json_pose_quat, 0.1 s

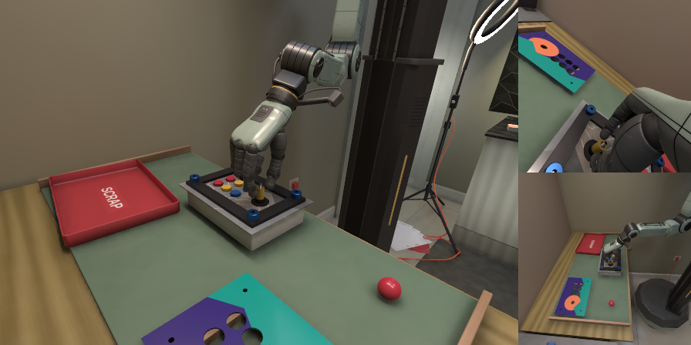R 457 362 903, -1 0 -100, 89 45 -1, 14, tips 20 32 149, 21 78 150, 8 52 89, -13 48 79. Base. Camera 608 860 1166, -26 -87 -41, -96 27 3
{"arm": {"position": [0.457, 0.362, 0.903], "rotation": [0.002, -0.523, -0.852, 0.003], "gripper": 0.014, "thumb": [0.020, 0.032, 0.149], "index": [0.021, 0.078, 0.150], "middle": [0.008, 0.052, 0.089], "ring": [-0.013, 0.048, 0.079]}, "base": [0.000, 0.000, 0.000]}

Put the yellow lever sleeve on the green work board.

{"arm": {"position": [0.457, 0.362, 0.901], "rotation": [0.001, -0.523, -0.852, 0.002], "gripper": 0.009, "thumb": [0.020, 0.036, 0.149], "index": [0.022, 0.072, 0.150]}}
